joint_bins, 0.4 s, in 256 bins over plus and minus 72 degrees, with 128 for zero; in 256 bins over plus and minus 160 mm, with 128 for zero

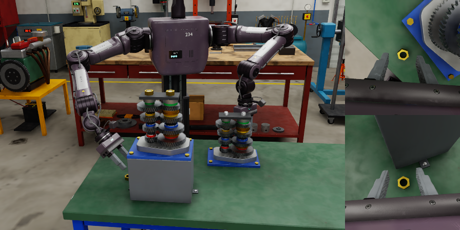R joints 58 66 -83 77 -33 26 -133, 569 -322 71, 39 59 -71, 84 -55 0, 49. L joints 96 53 -119 115 -66 -11 -3, 411 234 90, 7 3 -100, 46 -89 0, 50. Torso joints 778. Base. Camera 1747 -346 719, -92 16 -36, 18 98 -2

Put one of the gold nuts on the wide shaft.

128 128 128 128 128 128 128 113 120 125 131 124 129 131 154 115 128 128 128 128
